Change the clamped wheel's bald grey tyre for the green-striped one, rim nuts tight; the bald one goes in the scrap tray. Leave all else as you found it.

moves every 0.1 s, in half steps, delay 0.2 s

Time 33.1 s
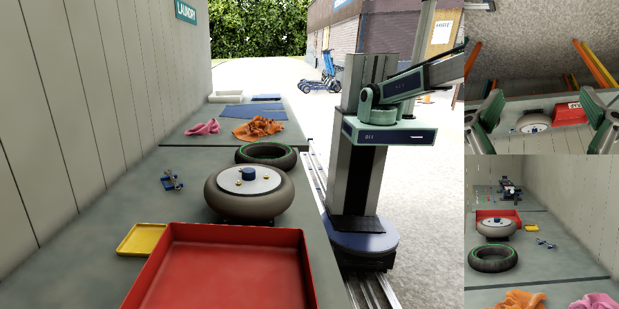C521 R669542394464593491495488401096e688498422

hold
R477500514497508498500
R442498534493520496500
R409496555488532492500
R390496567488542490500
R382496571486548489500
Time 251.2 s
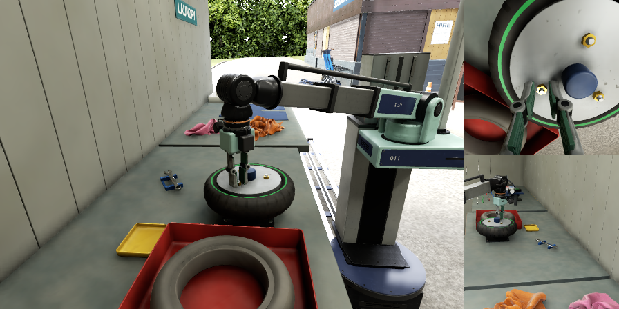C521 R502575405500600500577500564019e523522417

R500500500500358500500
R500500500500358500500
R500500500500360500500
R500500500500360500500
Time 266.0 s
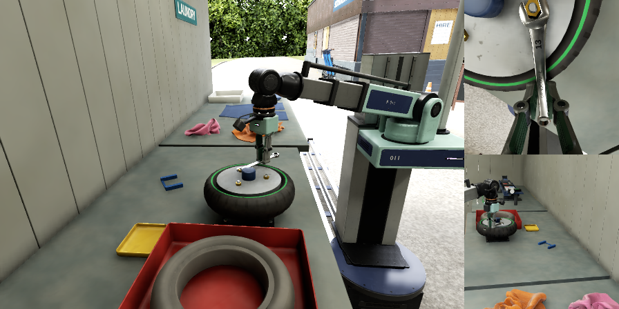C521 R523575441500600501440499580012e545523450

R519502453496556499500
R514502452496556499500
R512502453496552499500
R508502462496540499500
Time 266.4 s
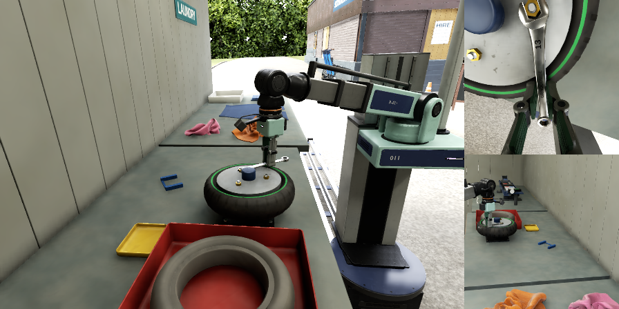C521 R526575435499600501466499594013e548523445

hold
hold
hold
hold
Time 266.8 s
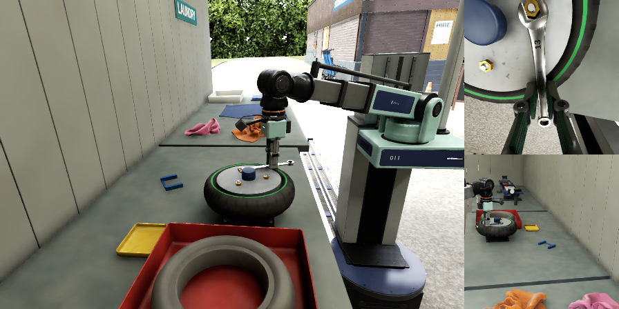C521 R528575431500600501483499599013e550523441

R497502498497494501500
R497502505497484501500
R497502508498484499500
R500500507
R507500507
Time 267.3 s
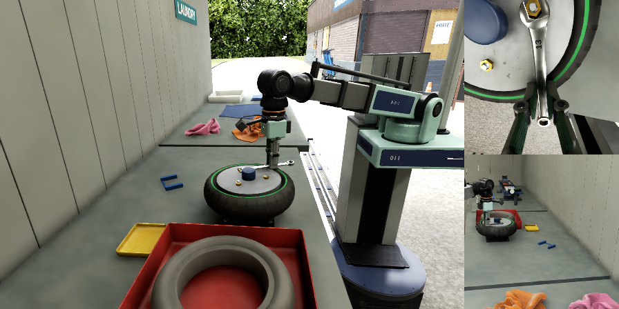C521 R528575431500600500481500598012e550523441

R515500510
R523500513
R525496514
R520476510
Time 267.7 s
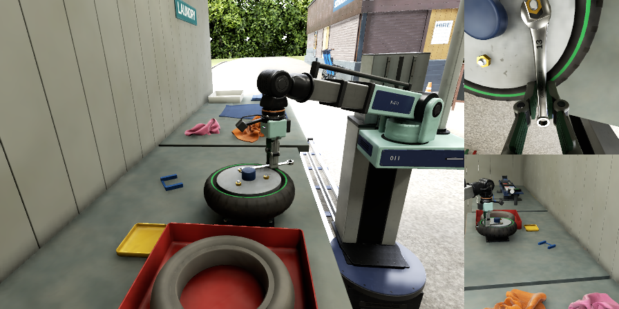C521 R528575432500600500476500597012e550523443

R515454507500496500500
R517442504500488500500
R528444504500474500500
R547464502500448500500
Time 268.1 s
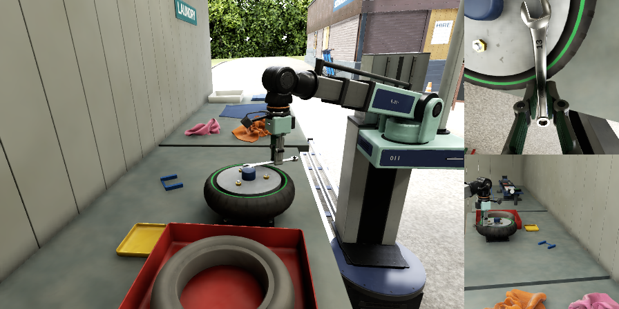C521 R532572434500600500476500597012e553521445

R561486502500428500500
R557516501500434500500
R540540500500454500500
R519552500
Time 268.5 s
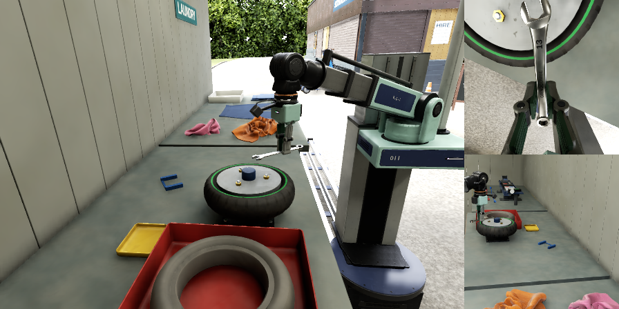C521 R538565435500600500453500588012e559515445

R506550502
R502534501
hold
hold
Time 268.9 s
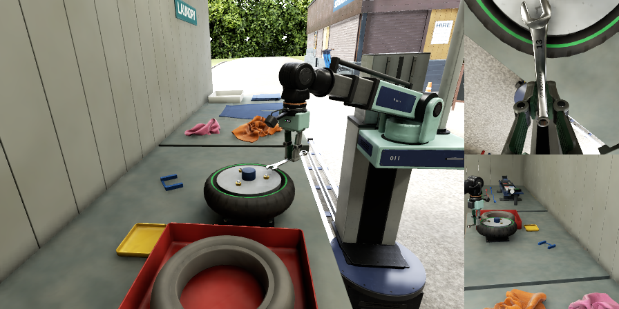C521 R543572435500600500437500577012e564521446

hold
hold
R494502491
R489502483
R487502480
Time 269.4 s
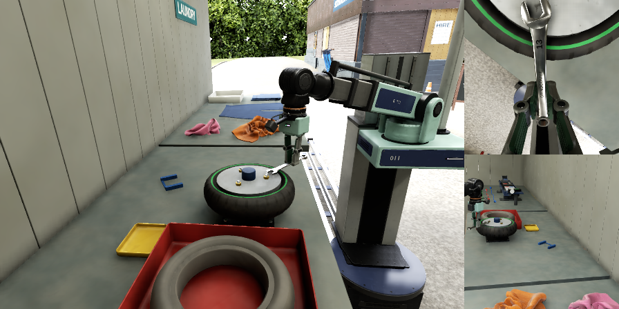C521 R543574435500600500437500577012e565523446

R488502482
R490500486
R492500490
R497500493
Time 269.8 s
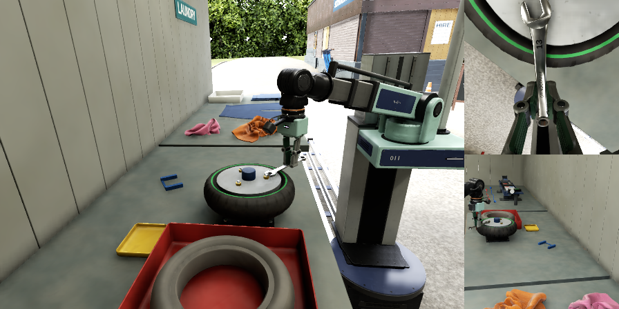C521 R541575432500600500437500577012e563524444

hold
R501500496
hold
R499500494
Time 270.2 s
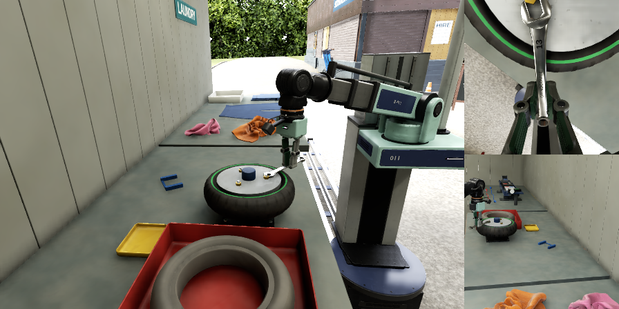C521 R540575431500600500437500577012e562524442

R495500492
hold
hold
hold
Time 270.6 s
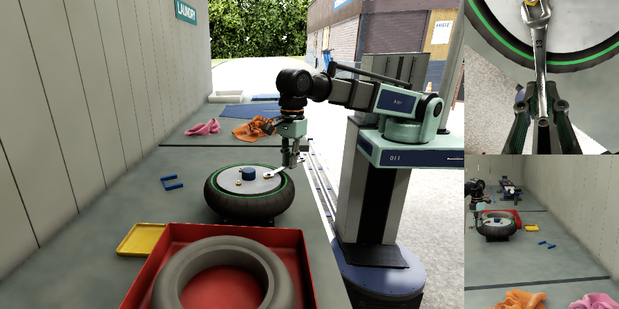C521 R540575430500600500437500578012e562524442

hold
R496500495
R492500490
R499500480500514500500
R510498473500530500500
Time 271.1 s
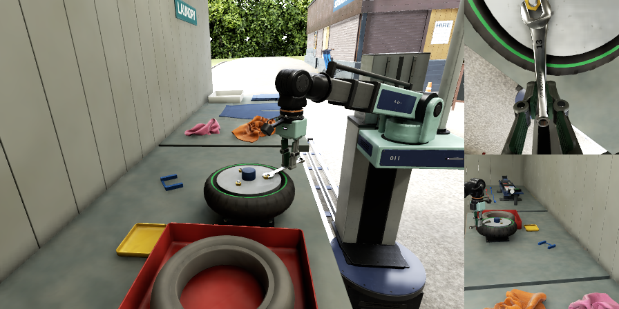C521 R540575430500600500437500578012e561524441

R518498469500544500500
R520498465497548501500
R518500462497550501500
R516500460497550501500
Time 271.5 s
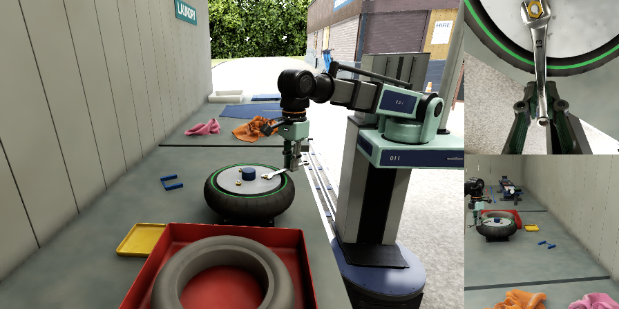C521 R541575425500600501450499587012e562524438

R513500458497552501500
R510500459497552501500
R507498457497552501500
R505498456497552501500
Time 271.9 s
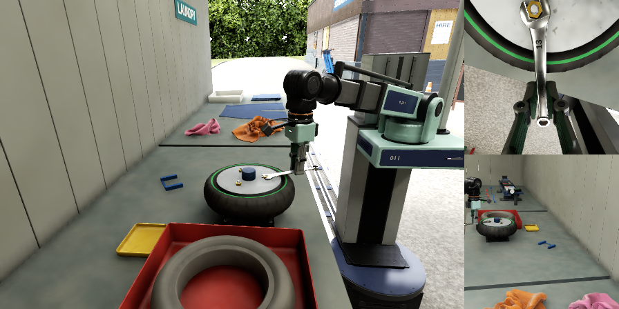C521 R544575419500600501477500597012e564524433

R501498455497552501500
R498498456497552501500
R495498456497552501500
R491498456499552502500
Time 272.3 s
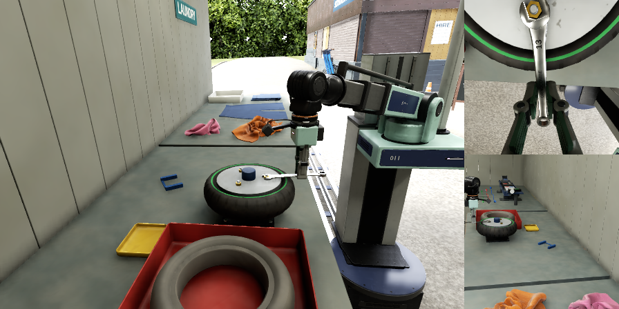C521 R544575413500600500502500600012e564523427

R488498456499552502500
R483498456497554501500
R481498456497554501500
R478498457497554501500
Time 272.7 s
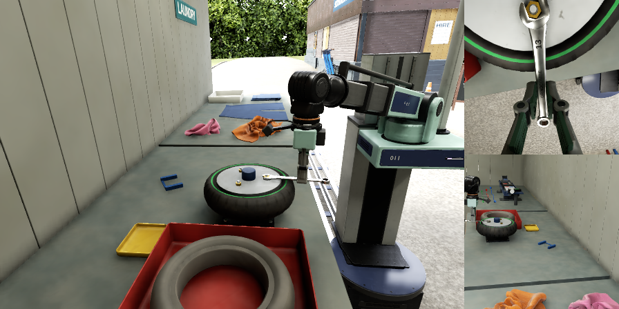C521 R543575406500600501533499594012e563523421

R475498458497554501500
R471500460497554501500
R469500463499554502500
R466500464499556502500
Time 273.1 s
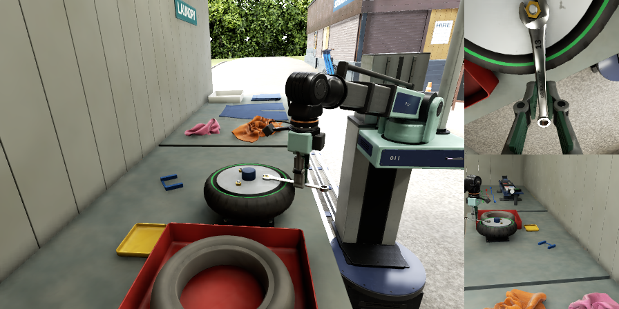C521 R541575401501600501556499583012e560523415

R462500466499556502500
R463498469498554503500
R469498478498540503500
R478498486
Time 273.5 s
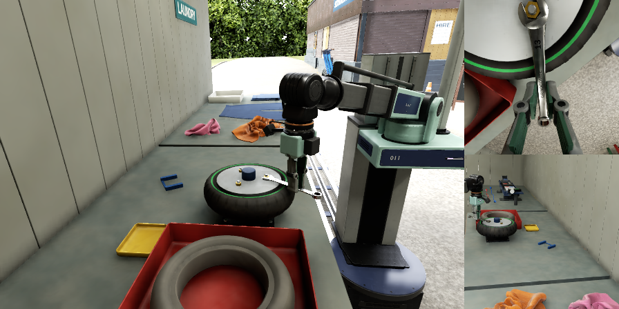C521 R537575396501600501577499564013e556523410

hold
hold
hold
R498500499498494503500
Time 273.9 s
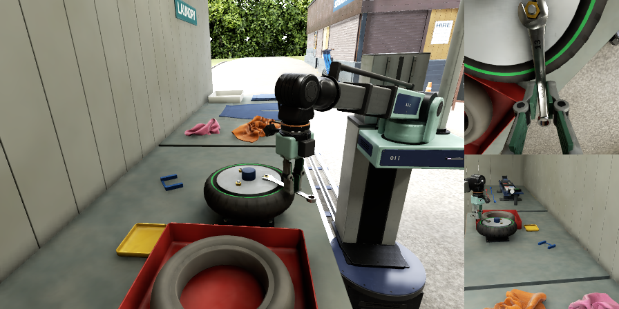C521 R534575394501600501585499552013e553523408

R505500503498486503500
R507500504499484502500
R508500503
R512498496
R515498488
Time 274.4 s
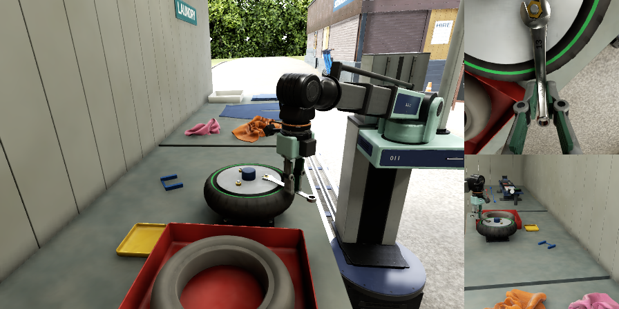C521 R535575394500600500583500556012e554523409

R520498484
R521496483
R516478487
R510456492
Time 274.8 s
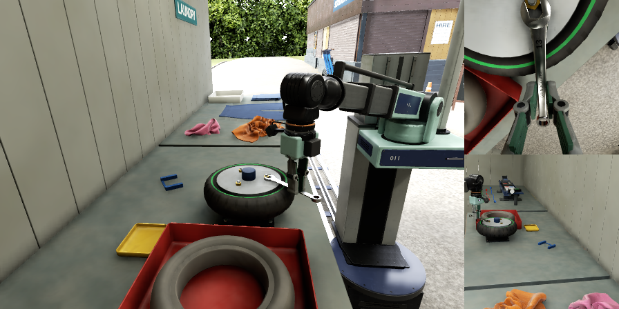C521 R537575393500600500581500558012e556523408

R496442495500490500500
R481442497500478500500
R458462494500456500500
R443486496500440500500
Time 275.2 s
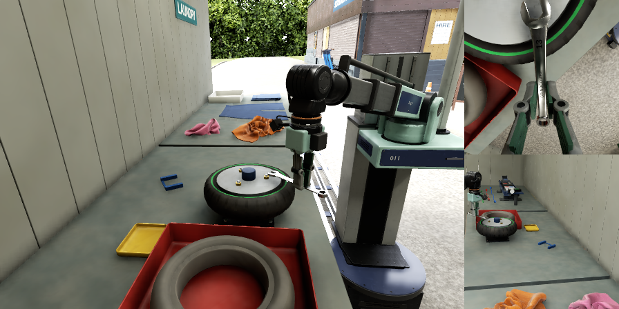C521 R539569391500600500581500559012e558518407

R447518497500446500500
R463542498500464500500
R481550500
R493548503
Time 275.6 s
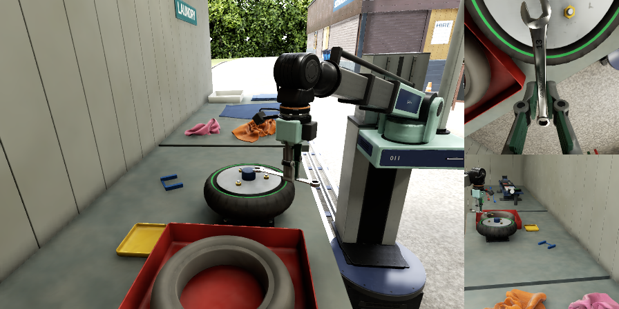C521 R531566390500600500561500579012e550515405

R498532503
hold
R500506500
hold
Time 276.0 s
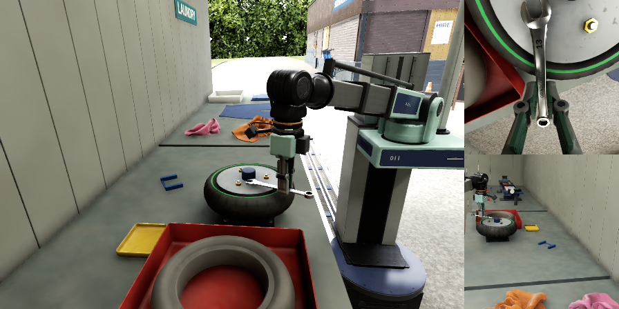C521 R529573390500600500555500583012e548521406

hold
hold
R492502502
R482502505
R477504506
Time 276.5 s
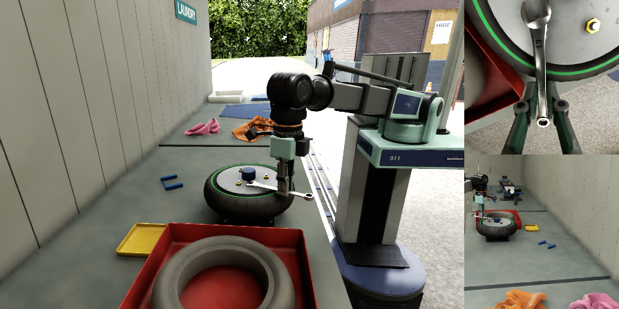C521 R529574390500600500556500583012e548522406

R480502506
R485502505
R489500502
hold
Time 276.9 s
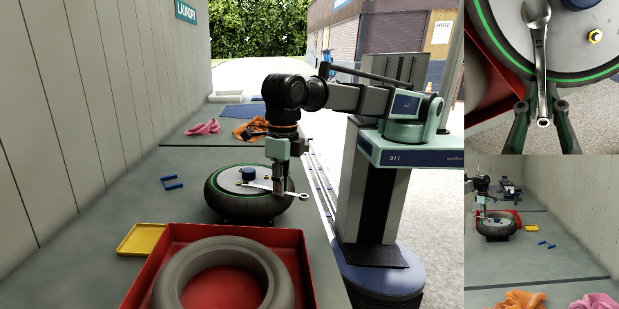C521 R526575391500600500556500583012e546522406

R496498499
R497498498
R497498498
R496500499
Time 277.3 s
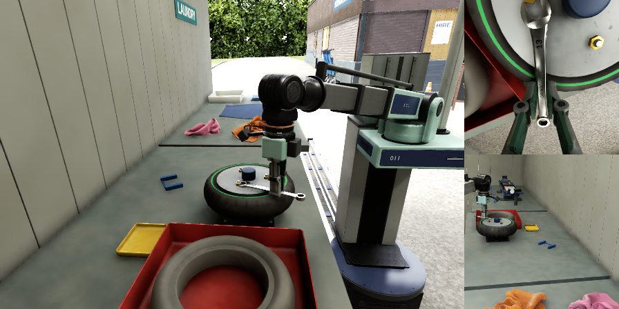C521 R525575391500600500555500583012e544523406

R493500503
R493500503
hold
hold
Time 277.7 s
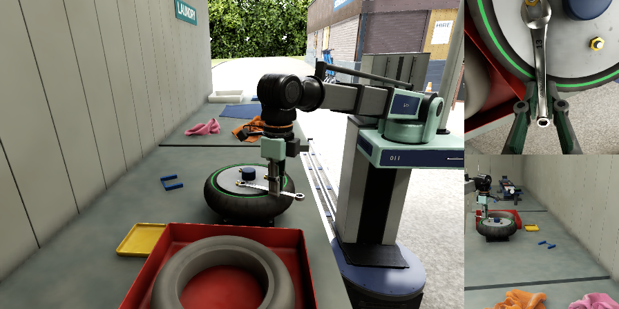C521 R524575392500600500556500583012e544522406

hold
R493500503500498500500
R488500504500500500500
R482500495500514500500
R478500483500530500500
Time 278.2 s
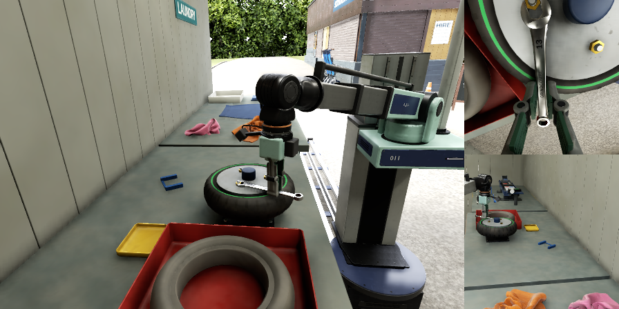C521 R523575392500600500556500583012e543522407

R474500474500542500500
R471500471500548500500
R468500472499550502500
R465500473499552502500
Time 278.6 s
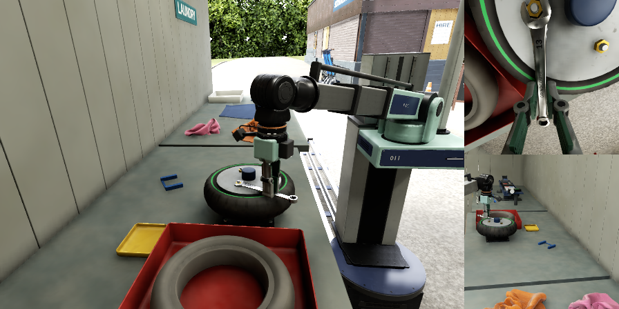C521 R520575390500600500566500575012e540522404

R463500476499552502500
R462498478499552502500
R460498481499552502500
R458498484499552502500
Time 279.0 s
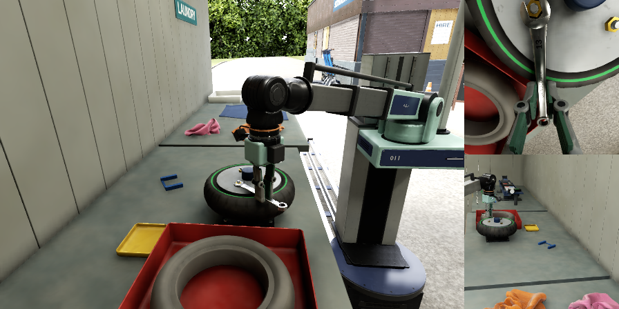C521 R515575385500600500584500554012e535522400

R457500486499554502500
R454500489501554503500
R452500493501554503500
R453500496501554503500
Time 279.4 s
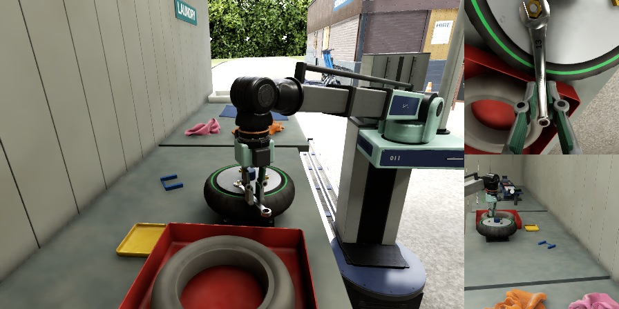C521 R510575382501600500596499528012e529522397

R452500500501554503500
R453500503501554503500
R451500506501554503500
R451500509501556503500
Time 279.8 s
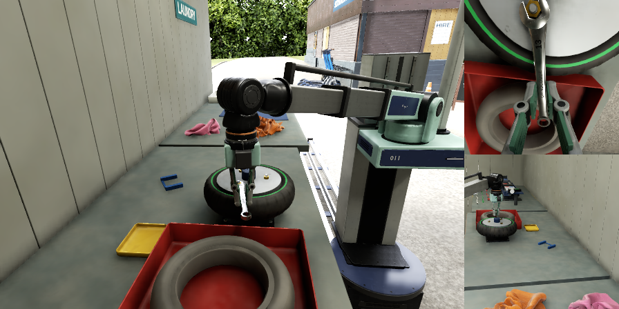C521 R503575381501600500600499500012e523522396

R451500513501556503500
R451500516501556503500
R454500520502556501500
R453500524502558501500
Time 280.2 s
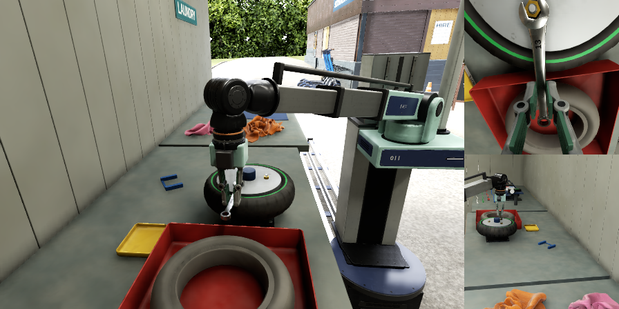C521 R497575382501600499597499476012e516522396

R456500527501558503500
R458500528502554504500
R468500524502542504500
hold
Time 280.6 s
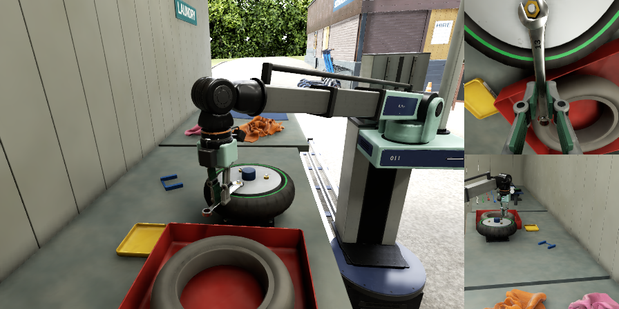C521 R490575384501600499584498446013e510522398

hold
hold
hold
R498500503502494501500
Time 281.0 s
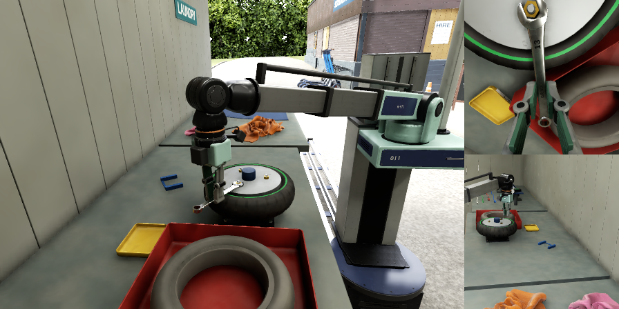C521 R488575386501600499576499434013e508522400

R507500497502484501500
R508500495502482501500
R506500494
R500498488
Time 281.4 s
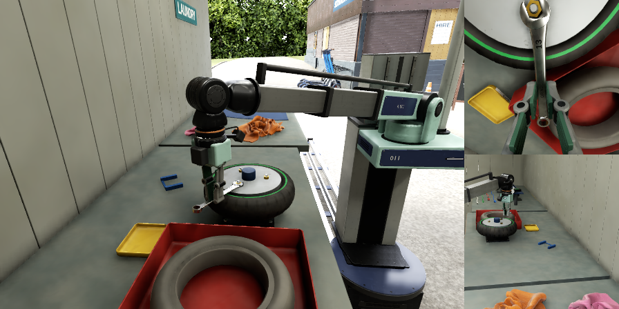C521 R488575386501600499577499436012e508522400

R494498484
R491500477
R490496475
R491478480
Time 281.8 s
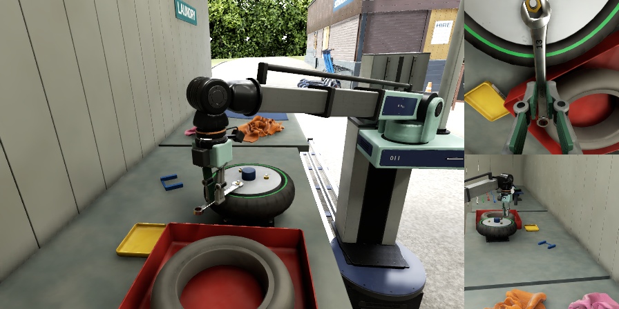C521 R488575384500600500580500441012e509522398

R493456488
R489446510500494500500
R480454535500488500500
R465480565500478500500
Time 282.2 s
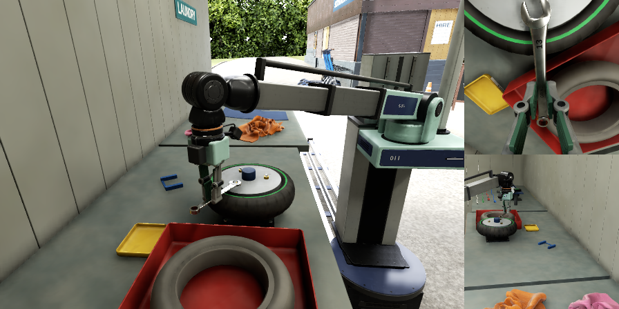C521 R486571381500600500581500441012e507519395

R453506591500470500500
R445524607500462500500
R443532613500458500500
R442534615500456500500
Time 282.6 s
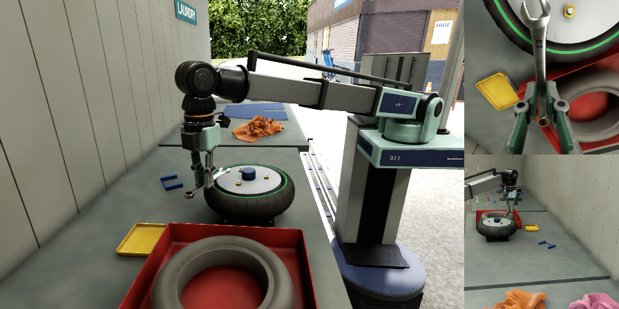C521 R482567389500600500586500450012e503515402

R442534615502454501500
R441534617502452501500
R441534617502450501500
R442534615500450500500
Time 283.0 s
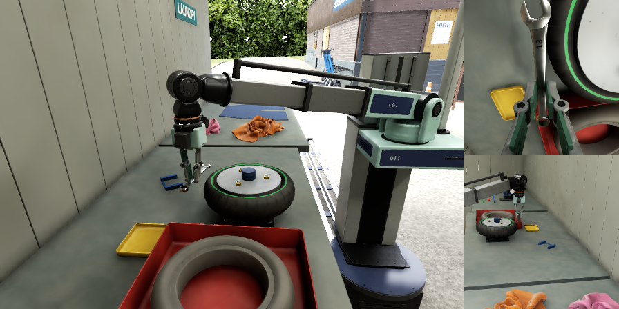C521 R471573410500600500597500475012e495520419

R442534615500450500500
R442534615500450500500
R441534617500452500500
R442534615500454500500
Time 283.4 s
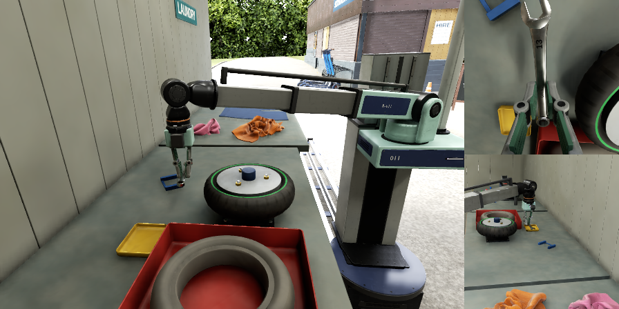C521 R462579430500600500600500504012e486525435

R442534615502458501500
R445532610502462501500
R450528599502468501500
R466520566500478500500
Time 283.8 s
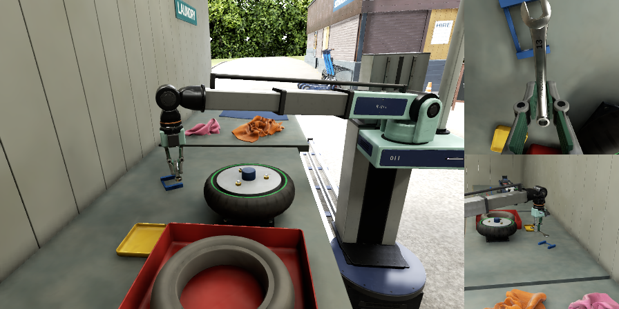C521 R452585449500600500596500529012e477530452

R482510536
hold
hold
R500500500
